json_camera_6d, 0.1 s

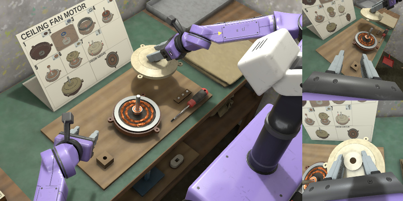R 14 -169 1374, -69 16 71, 47 -64 61, 48. L -184 95 1089, 14 -24 96, 97 21 -9, 46. Base. Camera 1924, 8 -65 -75
{"right": {"position": [0.014, -0.169, 1.374], "rotation": [-0.549, -0.752, -0.365, 0.472, -0.639, 0.607], "gripper": 0.048}, "left": {"position": [-0.184, 0.095, 1.089], "rotation": [0.175, -0.947, -0.268, 0.974, 0.206, -0.094], "gripper": 0.046}, "base": [0.000, 0.000, 0.000]}

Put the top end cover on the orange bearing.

{"right": {"position": [0.000, -0.150, 1.321], "rotation": [-0.457, -0.843, -0.284, 0.658, -0.535, 0.530], "gripper": 0.038}, "left": {"position": [-0.184, 0.096, 1.088], "rotation": [0.175, -0.947, -0.268, 0.974, 0.206, -0.093], "gripper": 0.046}, "base": [0.000, 0.000, 0.000]}
